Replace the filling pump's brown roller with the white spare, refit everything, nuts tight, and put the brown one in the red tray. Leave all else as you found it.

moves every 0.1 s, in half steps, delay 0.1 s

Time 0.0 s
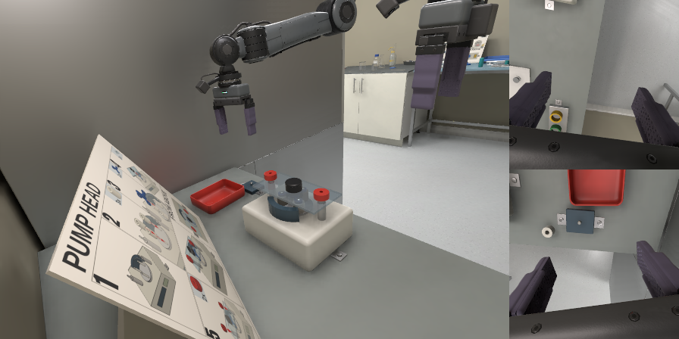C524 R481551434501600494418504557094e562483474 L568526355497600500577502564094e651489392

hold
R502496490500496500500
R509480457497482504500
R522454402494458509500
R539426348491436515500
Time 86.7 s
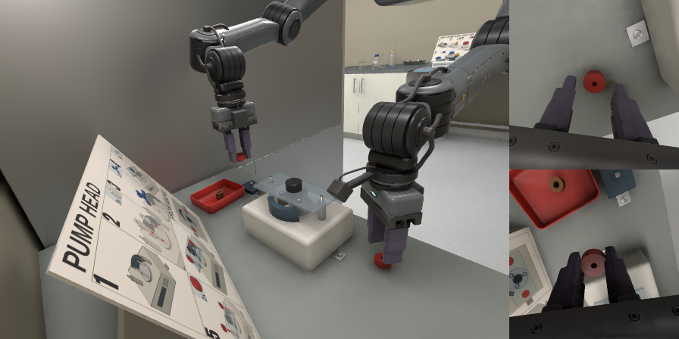C524 R484559402500600500589500545027e521483466 L546585340500600500493500600042e620511389

hold
hold
L500508500
L500516500
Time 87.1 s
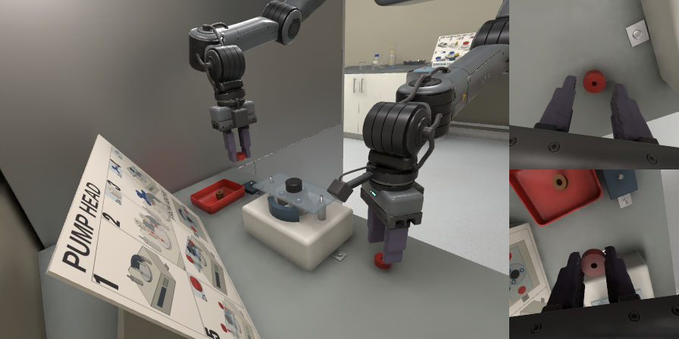C524 R484558402500600500586500550027e521483466 L546585340500600500493500600042e620511389

L500526502
L500532500500500500477
L500526500
L500516500
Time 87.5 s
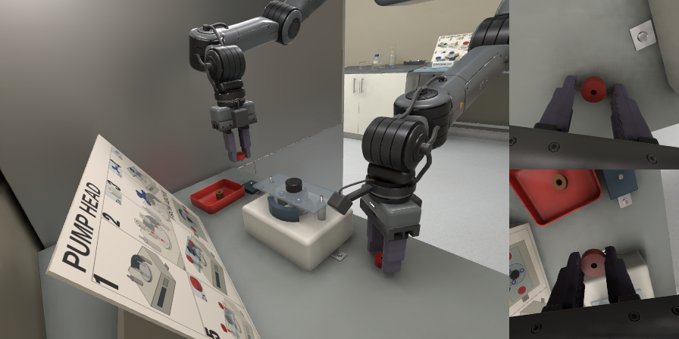C524 R484558402500600500587500550027e521483466 L546591340500600500493500600042e618510389

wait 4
L500500500500500500492
hold
hold
R503500496500484500500 L500494500
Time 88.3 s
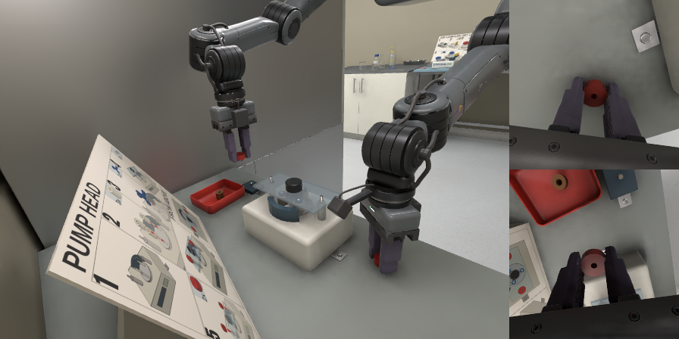C524 R484558402500600500587500550027e521483466 L546592340500600500493500600026e618510388

R508500491500462500500 L498486500500504500500
R515500482500436500500 L493472503500520500500
R520498477500414500500 L488456508500540500500
R521496473500402500500 L482442513500566500500
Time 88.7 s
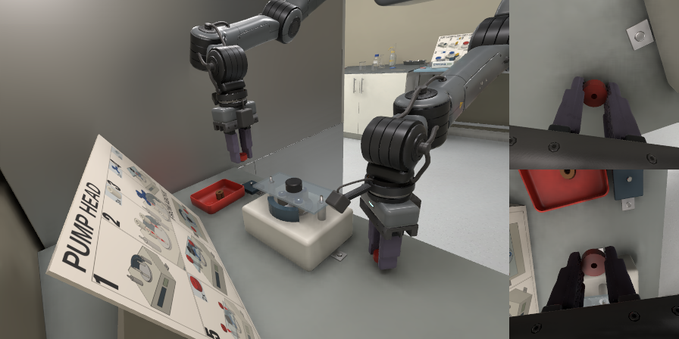C524 R485558400500600500569500572027e521482464 L546589341500600500499500600026e619510389

R523498473500398500500 L473432518500588500500
R523498473500396500500 L468428519500598500500
R522498475500396500500 L468428521502600500500
R523496471500396500500 L468430521502600498500
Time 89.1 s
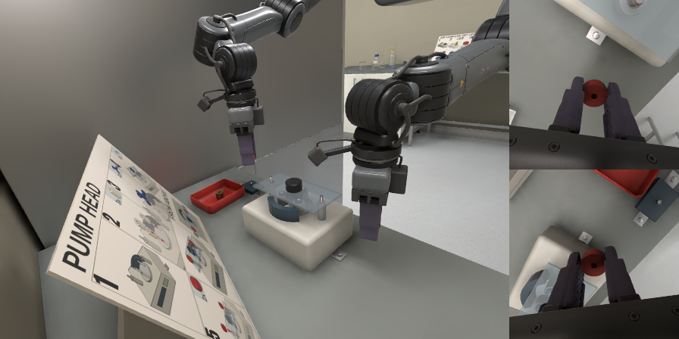C524 R490558395500600500510500600027e523477459 L541577344500600499549501587026e619511388

R523498471500400500500 L468436519500598498500e467474492
R528500464498418500500 L468446519500594500500e465470490
R533502461500438500500 L470462521502588500500
R532508465500464500500e530488466 L463478526502570500500
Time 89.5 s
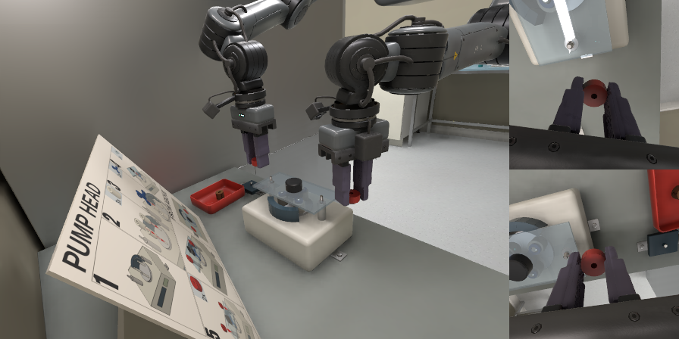C524 R496558388500600500434500575027e526473453 L533561349500600499598500521026e612506387

R525512472500486500500 L457492529500548500500
R512514486 L461504528500526500500
R503508494 L473512518500508500500
R500506500 L484512510
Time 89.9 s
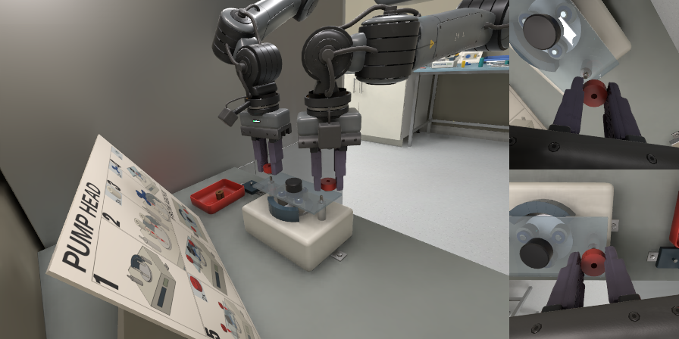C524 R501560382500600500422500563027e532470446 L525558354500600500598500482026e606499386

L493510505
L500506500500500500500
hold
hold
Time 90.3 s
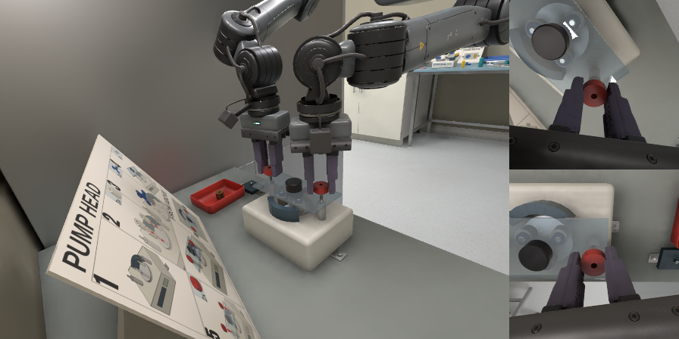C524 R501561382500600500422500563027e532470446 L523561356500600500598500481026e605498385

hold
R500502500e494512509 L500502500
R500506500 L500504500
R500510502500498500500 L500508500
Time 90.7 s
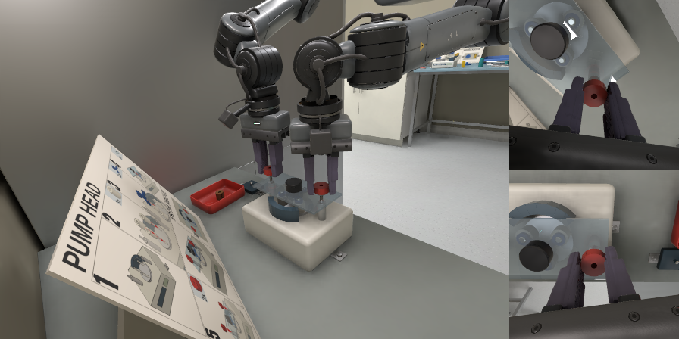C524 R501561382500600500422500563027e532471447 L523561356500600500598500481026e605498385

R500510500 L500510500
R500508500 L500510500
R500506500 L500506500
hold
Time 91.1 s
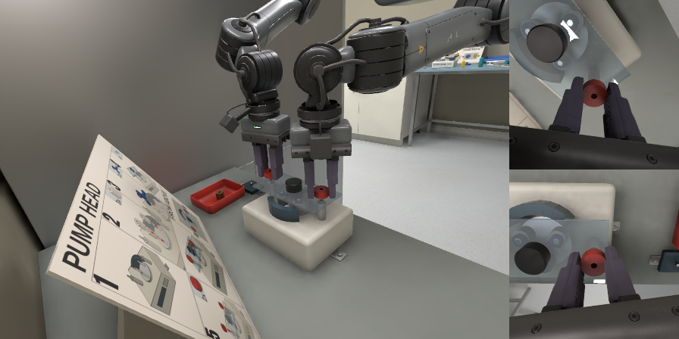C524 R501563382500600500422500562027e532472447 L523563356500600500598500481026e605497385

L500500500
hold
hold
R500502500500546500500e496514510 L500500500500544500500
R500502500500590500500 L500500500500590500500
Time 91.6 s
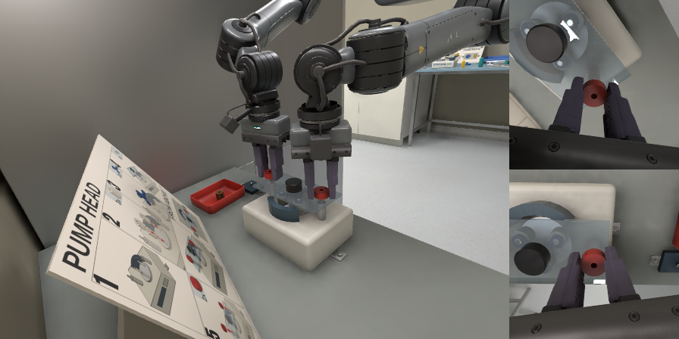C524 R501563382500600500424500565027e532472447 L523563356500600500597500477026e605497384

R500502500500604500500 L500500500500606500500
R500502500500606500500 L500500500500606500500
R500502502500606500500 L500500500500606500500
R500502502500606500500 L500500500500606500500
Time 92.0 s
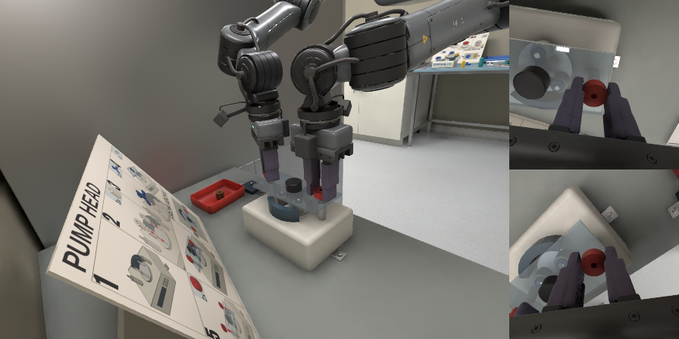C524 R501563381500600500493500600027e531476449 L523563356500600500553500415026e602492379

R500502502500606500500 L500500500500606500500
R500502502500606500500 L500500500500606500500
R500502502500606500500 L500500500500604500500
R500502502500606500500 L500500500500604500500
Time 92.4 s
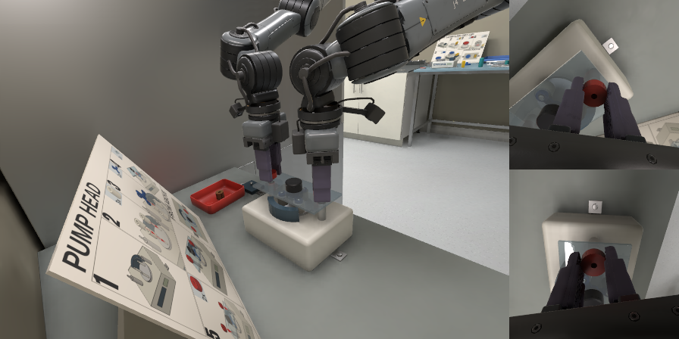C524 R501563381500600500559500581027e532480452 L523563356500600500485500401026e599484376

R500502502500606500500 L500500500500606500500
R500502502500606500500 L500500500500606500500
R500502502500606500500 L500500500500606500500
R500502502500606500500 L500500500498604500500
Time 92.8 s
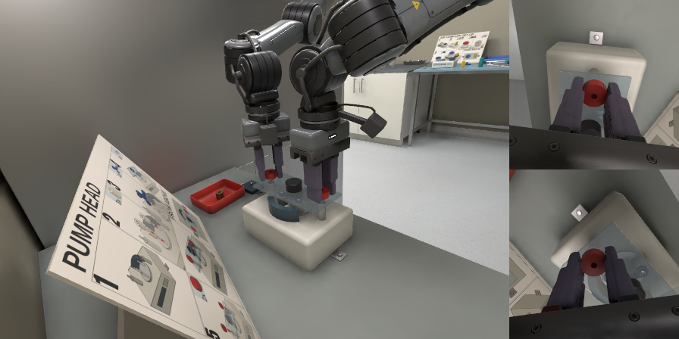C524 R501563381500600500600500503027e534486454 L523563356500600500413500451026e596479374

R502502502500606500500 L500500500498606500500
R502502502500606500500 L500500500500606500500
R502502502500606500500 L500500500500606500500
R502502502500606498510 L500500500498604500510
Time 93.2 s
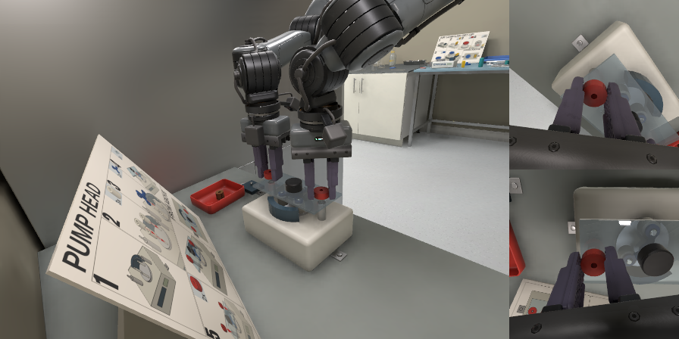C524 R501563381500600500572500430027e539494457 L523563356500600500404500528026e594474375

R502502502500606498508 L500500500500604500509e500500500
R502502502500598500500 L500500500500598500500
R502502502500560500500 L500500500500562500500
R502500498500520500500 L498500502500522500500
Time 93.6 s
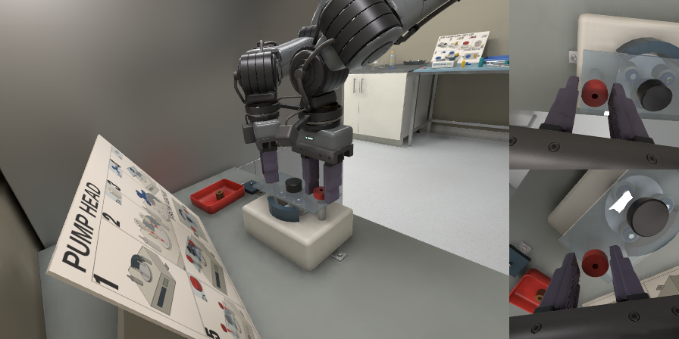C524 R501563382500600500512500401037e545499459 L523563355500600500443500582036e593473375

R498498498 L498500500
R500498500500500500500
R500500500
hold
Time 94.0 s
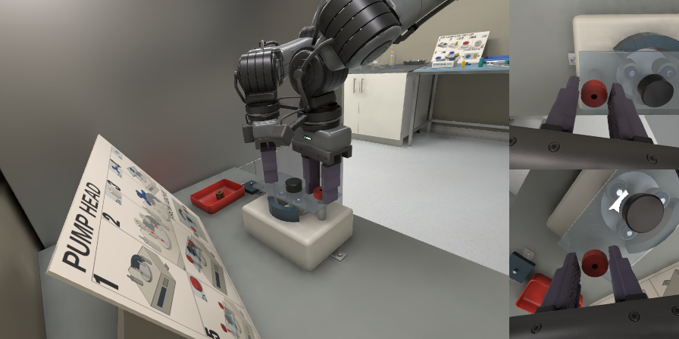C524 R501563382500600500502500400035e545500459 L523563356500600500451500587035e592473376

hold
hold
hold
R500500500500450500500
R500500500500402500500 L500500500500494500500
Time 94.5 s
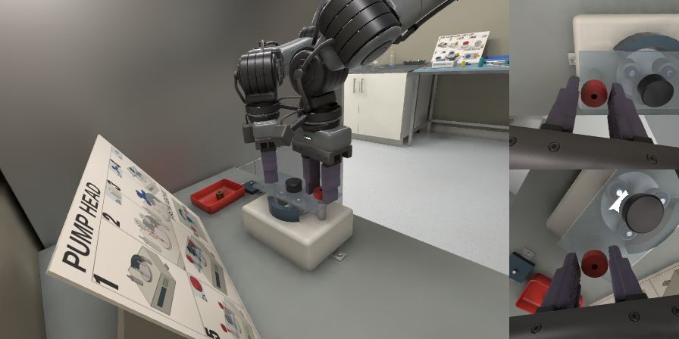C524 R501563382500600500507500400035e545500459 L523563356500600500451500587035e593473376

R498500500500386500500 L498500500500456500500
R500500500500384500500 L500500500500416500500
R500500500500384500500 L500500500500398500500
R500500500500384498500 L502500500500394500500
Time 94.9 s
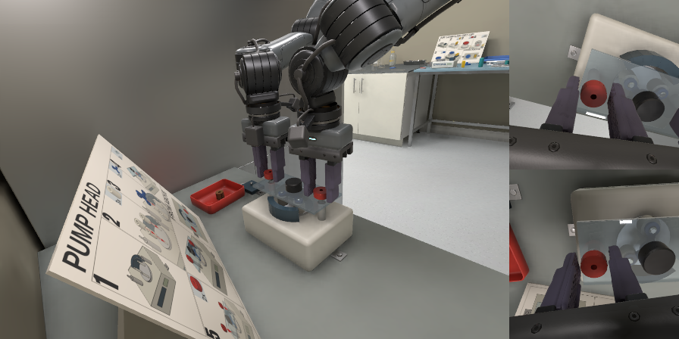C524 R501563382499600500581500441035e540495457 L523563355500600500419500559035e593474375

R500498500500384498500 L500500502500394500500
R500498500500384500500 L500500500500394500500
R500500502500384500500 L500500500500394500500
R500500502500384500500 L500500500500394500500
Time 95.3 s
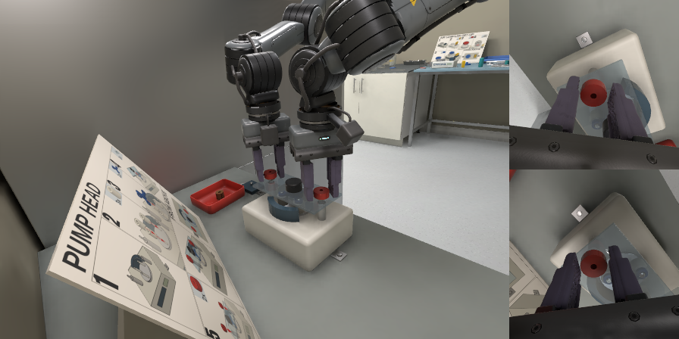C524 R501563382500600500597500526035e534487455 L523563356500600500402500483035e595477375

R500498500500384500500 L500500500500396500500
R500500498500384500500 L502502500500396500500e515530507
R500500498500384500500 L500502500500394500500
R500500500500384500500 L500500500500394500500
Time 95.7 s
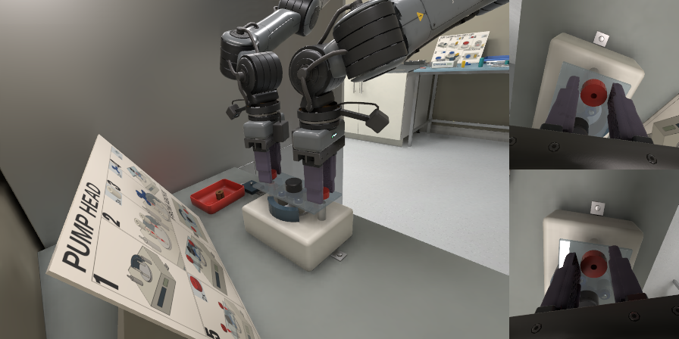C524 R501563382500600500550500586035e532480452 L523563356500600500436500423035e598482375

R500500500500384500500 L500500500500396500500
R500498500500384500500 L500500500500396500500
R500500500500384500500 L500500502500394500500
R498500500500384500500e501496496 L500500502500396500500
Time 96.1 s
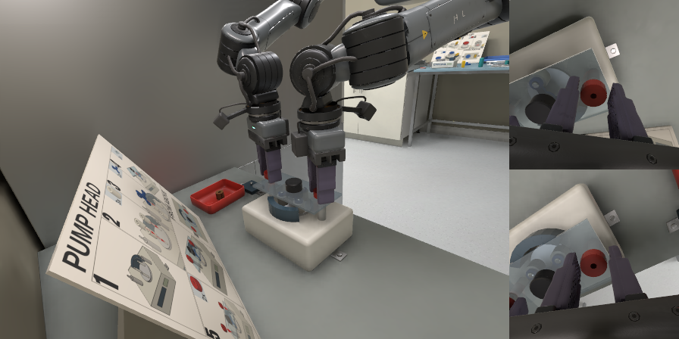C524 R501563382500600500455500589035e532475449 L523563355500600500521500402035e601489378

R500500500500382500500 L500502500500396500500
R500500500500382500484e500500500 L500502500500396500484
R498498498500384500500 L500500500500396500500
R500500500500392500500 L500500500500402502500
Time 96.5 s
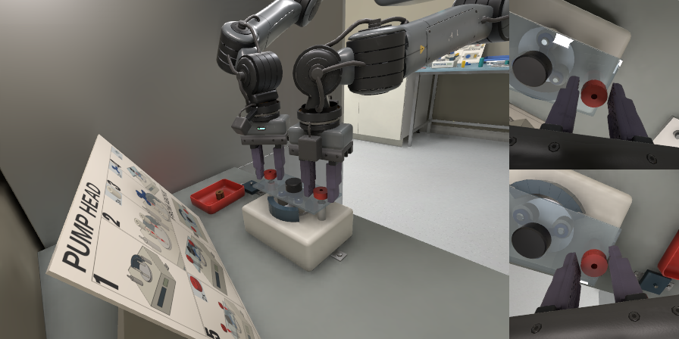C524 R501563381500600500402500521034e532473448 L523563356500600501585500447035e604496384

R500500500500432500500 L500500500498440502500
R500500500500484500500 L500500500498488500500
R500500500500546500500e493524517 L500500500500548500500
R500500500500594500500 L500500500500594500500
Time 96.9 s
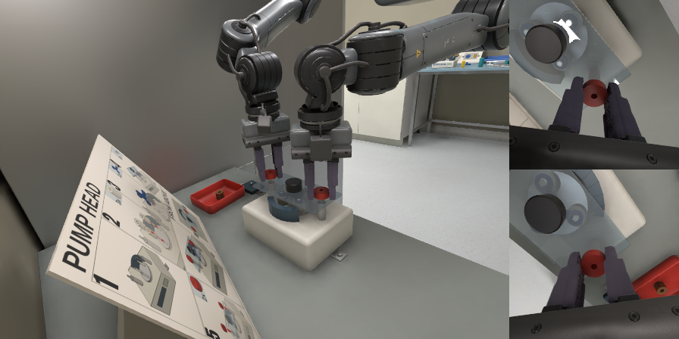C524 R501563381500600500401500487026e532472447 L523563356500600500597500475026e606500387

R500500500500614502500 L500500500498614500492
R500500500500618500500 L500500500498620500500
R500500500500616500500 L500500500498618500500e481456466
R500500500500616502500 L500500500498618500500
